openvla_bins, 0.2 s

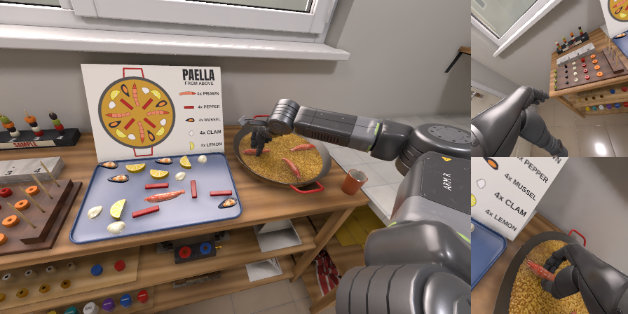R 77 -24 720, -9 76 65, -16 -65 74, 15, tips 15 31 124, 24 61 126, 6 62 125, -10 43 56, -22 42 51. L -567 172 88, -9 76 65, 62 55 -56, 96, tips 15 12 123, 21 -106 124, 4 -106 125, -13 -107 122, -28 -104 102. Base. Head -39 34. Camera 482, 10 -76 -65

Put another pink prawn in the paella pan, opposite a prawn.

128 129 128 128 128 128 45 128 126 128 129 130 128 128 129 128 128 128 128 128 128 128 128 128 128 128 128 128 255 128 128 128 128 128 128 128 128 128 128 128 128 128 128 128 128 128 128 128 128
